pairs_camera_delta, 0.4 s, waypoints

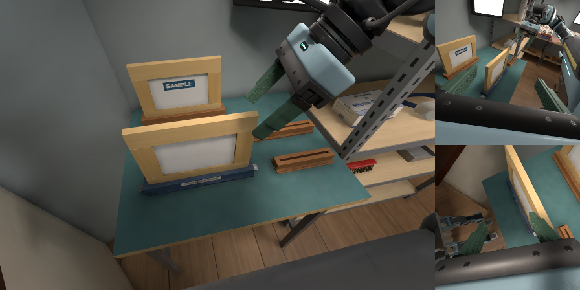R 66 -54 305, -56 54 63, -1 -76 65, 79. L -345 9 149, 82 -22 52, 52 65 -55, 110. Base. Head -12 49. Camera 512, 0 -65 -76

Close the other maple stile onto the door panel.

R: position x=+30 y=+6 z=-23 rotation rx=-0.1 ry=+1.3 rz=+1.6 | L: position x=+0 y=+0 z=+1 rotation rx=-0.1 ry=+0.0 rz=+0.0 | base forward=+0 left=+0 turn_left=+0.0
